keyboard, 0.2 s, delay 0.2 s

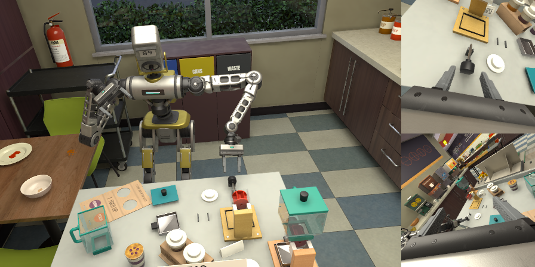R -397 630 1199, 69 16 -71, -69 44 -57, 110. L 86 974 1129, -4 67 -74, -99 -11 -5, 58. Base. Camera 1043, -4 56 83, 100 6 0

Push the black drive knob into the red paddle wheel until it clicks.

L> f12 s12
